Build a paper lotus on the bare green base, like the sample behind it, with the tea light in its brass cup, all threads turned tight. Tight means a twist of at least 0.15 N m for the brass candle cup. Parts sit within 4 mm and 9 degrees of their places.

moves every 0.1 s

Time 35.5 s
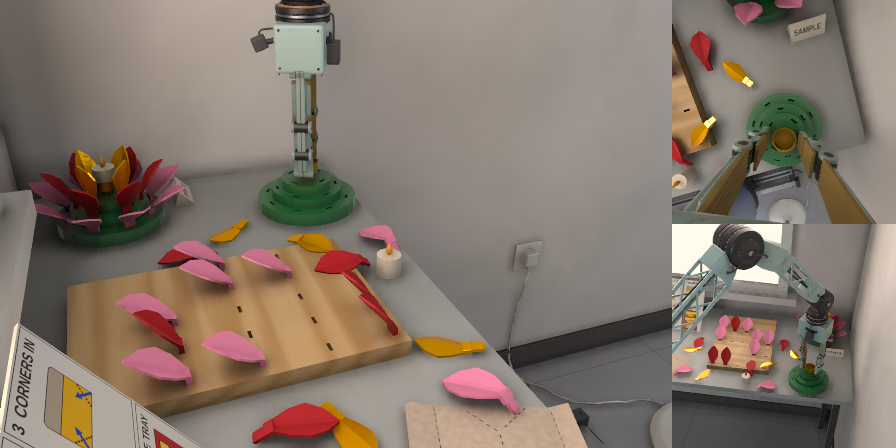C529 R489609507500600500507500600055e570449464

R500500500500460500500
R500500500500460500500
R500500500500460500500
R500500500500460500500
R500500500500460500500
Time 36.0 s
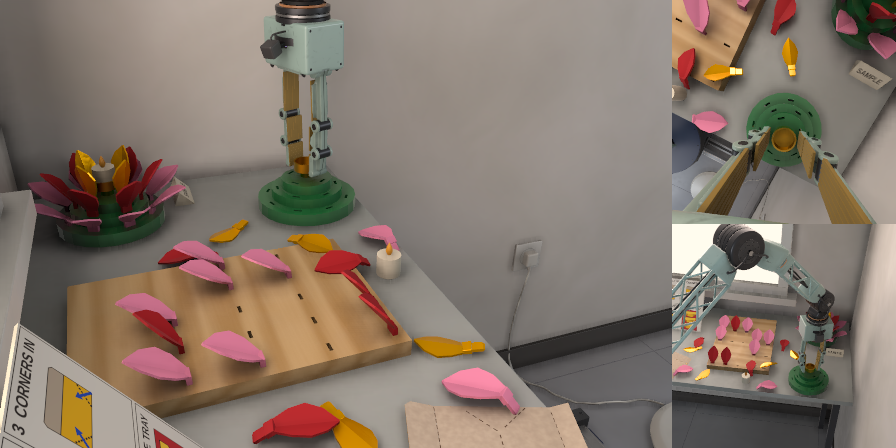C529 R489609507500600500429500571055e570449464

R500500500500462500500
R500500500500467500500
R500500500500476500500
R500500500500488500500
hold
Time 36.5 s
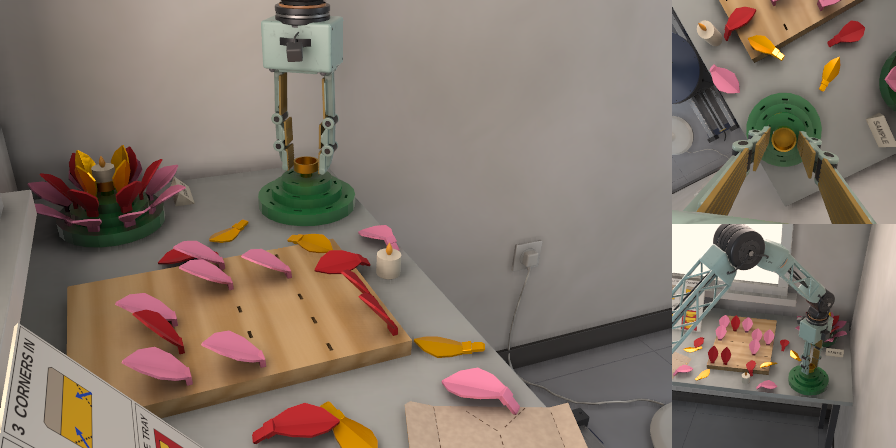C529 R489609507500600500403500526055e570449464

hold
R500500500500501500483
hold
hold
hold
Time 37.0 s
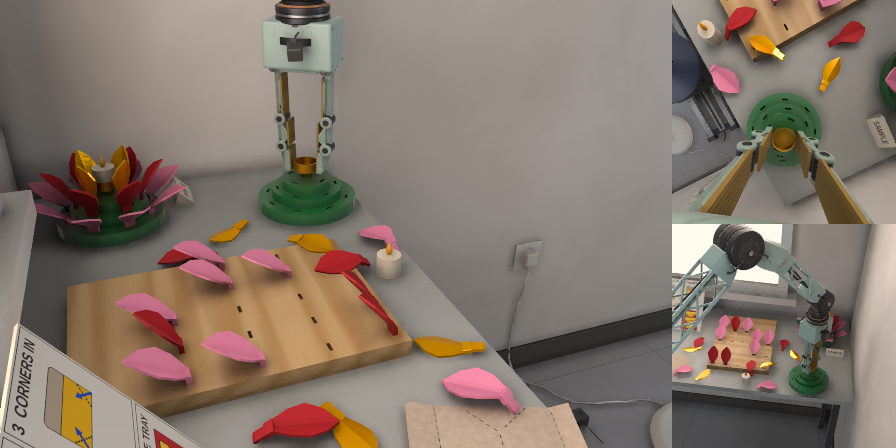C529 R489609507500600500403500526046e570449464

hold
hold
R500500500500508500493
R500500500500524500500
R500500500500536500500
R500500500500540500500
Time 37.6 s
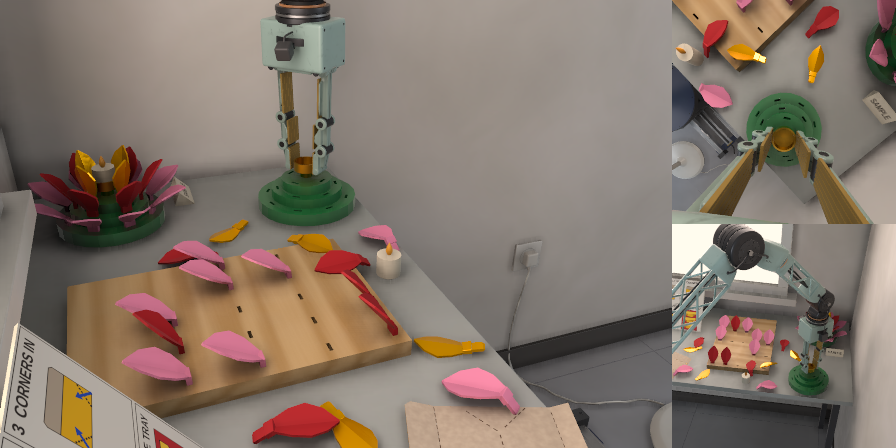C529 R489609507500600500413500549044e570449464

R500500500500540500500
R500500500500540500500
R500500500500541500500
R500500500500540500500
R500500500500540500500
